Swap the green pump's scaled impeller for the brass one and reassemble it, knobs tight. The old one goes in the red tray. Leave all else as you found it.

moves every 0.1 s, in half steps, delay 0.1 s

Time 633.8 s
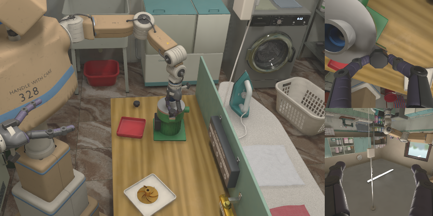C539 R432652425566507575425496566126t500426646i500574647e339681380 L523756560500600500564500423029t500523646i500478646e485663591

L497496503500384500500
L497496503500386500500e504502493
L497496503500388500500
L497496503500386500500e505496491
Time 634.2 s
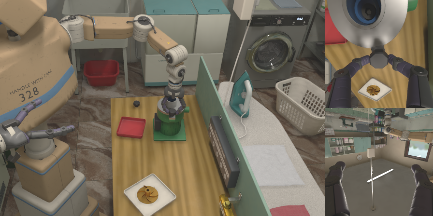C539 R432652425566507575425496566126t500426646i500574647e339681380 L523756560500600500600500495029t500523646i500478646e485665591

L497496503500386500500
L497496503500386500500e505498491
L497496503500386500500
L495496503500384500500e504500493
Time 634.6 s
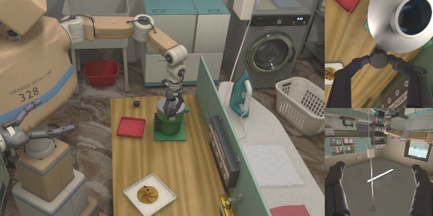C539 R432652425566507575425496566126t500426646i500574647e339681380 L524756560500600500571500571029t500523646i500477646e485665591

L495496503500384500500e502494492
L497496503500386500500
L498496501500386500500e501498490
L495496503500384500500
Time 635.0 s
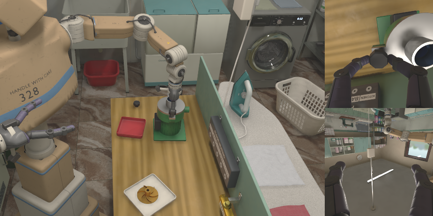C539 R432651425566507575425496566126t500426646i500574647e339681380 L524756560500600500496500600029t500523646i500477646e485665591

L496494501500386500500e500494492
L498494501500384500500
L498492501500388500500e503496490
L496492501498386499500e501498498
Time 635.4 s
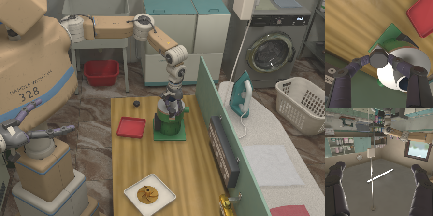C539 R432651425566507575425496566126t500426646i500574647e339681380 L524756560500600501423500564029t500523646i500478646e485665591

L498492501500386500500e501496496
Re508504500 L498490501500388500500e502502494
L498490501500412500500e504506493
L498492501500446500500
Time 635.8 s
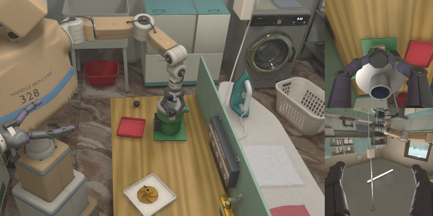C539 R432652426566507575425496566126t500426646i500574647e340682380 L523755560500600500401500487029t500523646i500477646e485665591

L498492501500476500500
L498492501
hold
hold
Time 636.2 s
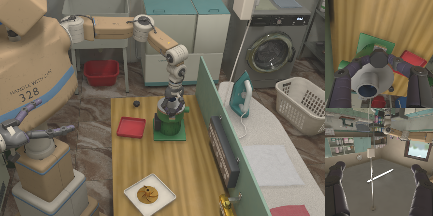C539 R432651425566507575425496566126t500426646i500574647e340681380 L523755560499600500408499462029t500523646i500478646e485665591

L498494501t500487496i500520493
L498496501t500497499i500505499
L498498501t500501500i500498500
Lt500503500i500496500
Lt500505500i500494500
Lt500505500i500495500
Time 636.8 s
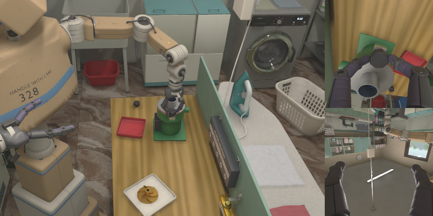C539 R432651425566507575425496566126t500426646i500574647e340681380 L523755560500600500407500462034t500525646i500475647e485666591

Lt500503500
Li500499500
hold
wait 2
L496496501500546500500
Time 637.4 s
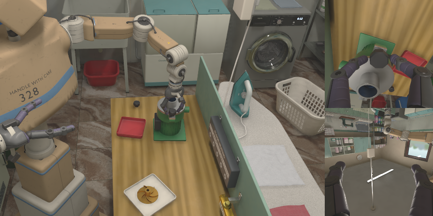C539 R432651425566507575425496566126t500426646i500574647e340681380 L524756560499600500407500462043t500530646i500471647e485666591

L496496501500592500500
L498498501498612499500
L498498501498614499500e500482492
L498496501500614500500
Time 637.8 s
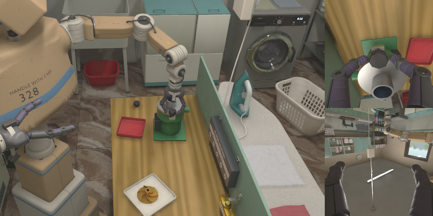C539 R432652425566507575425496566126t500426646i500574647e340681380 L523756560500600500401500514043t500530646i500471647e485664591

L498496501501614498500
L498498501500614500500
L497498503500614500500
L498496501500616500500
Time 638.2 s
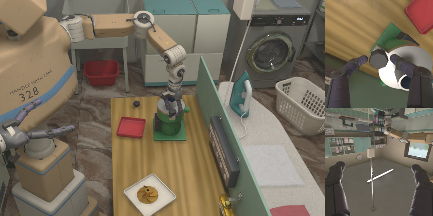C539 R432652425566507575425496566126t500426646i500574647e340681380 L523756560500600500443500583043t500530646i500471647e485661590

L498496501500616500500
L498498501500614500500e502498492
L498498501500616500500e503506497
L498498501500614500500
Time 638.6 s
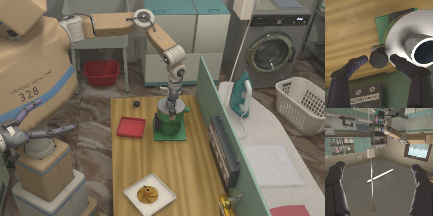C539 R432651425566507575425496566126t500426646i500574647e340681380 L523755560500600500524500597043t500530646i500471647e485659589

L498496501500616500500e502504494
L498496501500616500500
L497498503500614500500e503500497
L498496501500616500500e502504494
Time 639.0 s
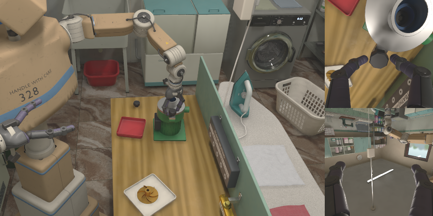C539 R432652425566507575425496566126t500426646i500574647e340681380 L523756560500600500587500549043t500530646i500471647e485659589

L498498501500616500500
L498498501500616500500e502500492
L498498501498612499500
L497498503498614499500e500506500
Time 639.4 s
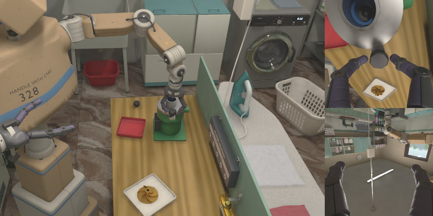C539 R432651425566507575425496566126t500426646i500574647e340681380 L523755560500600500594500467043t500530646i500471647e485659589

L498496501500616500500
L498498501500614500500e503500490
L498496499500616500500e504502493
L498498501500616500500
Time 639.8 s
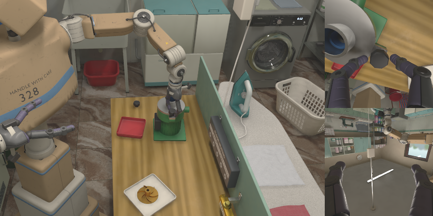C539 R432651425566507575425496566126t500426646i500574647e340681380 L523755560500600500540500408043t500530646i500471647e485658589

L497498503500608500500t500495500i500506500e503504497
L498496501498576499500
L498498501498542499500t500495500i500506500
L498496501500518500500t500495500i500506500
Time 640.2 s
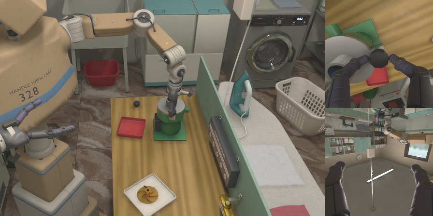C539 R432652425566507575425496566126t500426646i500574647e340681380 L523756560499600500468500405035t500526646i500474647e485659589

Lt500497499i500505498
L498498501t500490496i500516494
Lt500483493i500526489
L498496501501492498500t500480493i500528488
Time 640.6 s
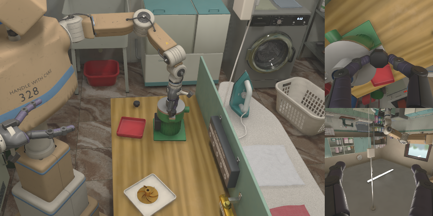C539 R432652425566507575425496566126t500426646i500574647e340681380 L523756560499600500461500408031t500524646i500477647e485658589

L498496501501454498500i500528488
L498496501500412500500t500481493
L498496501498390499500
L498496501500384500500
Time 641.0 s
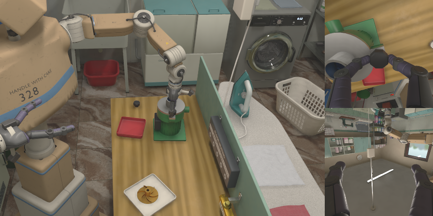C539 R432651425566507575425496566126t500426646i500574647e340681380 L523756560500600500491500400029t500523645i500478646e485660590

L498496501500386500500
L498496501500384500500
L498496501500384500500
L498496501500386500500e502508494
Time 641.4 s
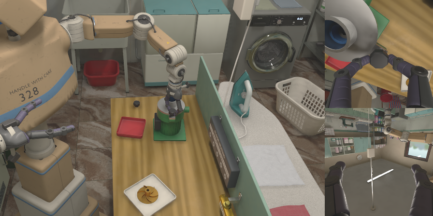C539 R432652425566507575425496566126t500426646i500574647e340681380 L523756560500600500569500427029t500523645i500478646e485664591

L498498501500384500500
L498496501500388500500e502496492
L498498501500386500500
L498496501500384500500e502494492
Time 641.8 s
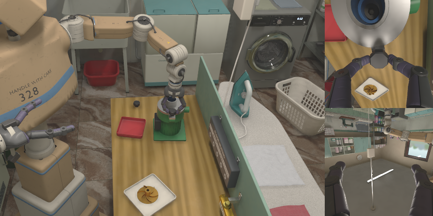C539 R432652425566507575425496566126t500426646i500574647e340681380 L523755560500600500600500501029t500523645i500478646e485665591

L497498503500384500500
L498496501500386500500e502498492
L497498503500384500500
L498496501500384500500e502500492
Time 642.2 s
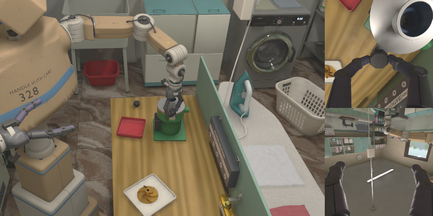C539 R432652425566507575425496566126t500426646i500574647e340681380 L523755560500600500567500575029t500523645i500478646e485664591

L497498503500384500500e502498492
L498496501500386500500
L498496501500384500500e500498492
L495498503500384500500
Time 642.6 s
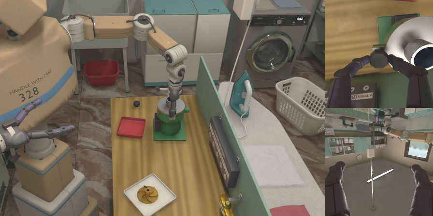C539 R432651425566507575425496566126t500426646i500574647e340681380 L524755560500600500489500599029t500523645i500478646e485665591

L498496501500386500500e500498492
L497496503500386500500
L498494501500386500500e500496492
L495494503500384500500
